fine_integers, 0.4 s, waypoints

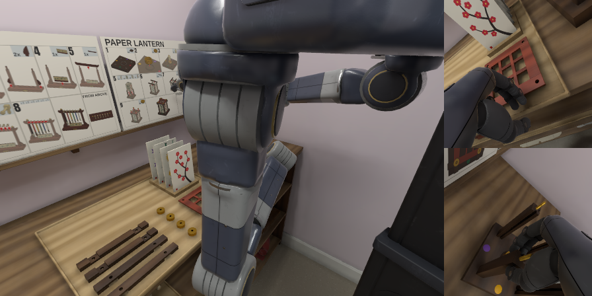R 647 -65 187, -2 0 -100, 37 -93 0, 17, tips 15 30 124, 23 62 125, 6 62 125, -10 43 56, -22 42 51. L 323 2 38, 0 0 -100, -89 -46 0, 19, tips 15 -30 125, 23 -64 126, 6 -64 125, -10 -40 66, -21 -39 60. Base. Camera -128 366 498, 76 -50 -41, -54 -84 3
64666,-6473,18697,-30848,-5909,259,1735,1530,2956,12421,2302,6211,12518,639,6172,12502,-996,4303,5552,-2197,4202,5068,32291,185,3820,-26793,16343,-48,1898,1520,-2968,12457,2341,-6372,12556,642,-6359,12535,-983,-4009,6613,-2138,-3910,5976,0,0,0

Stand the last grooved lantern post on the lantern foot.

64707,-6497,19402,-30855,-5906,264,2562,1517,2460,12431,2323,6649,12532,635,6641,12517,-1012,4285,5563,-2161,4202,5070,31681,5977,7026,-27132,15812,-59,3439,1524,-2188,12455,2340,-7155,12506,640,-7109,12513,-1020,-4009,6587,-2064,-3941,5951,14,0,-4
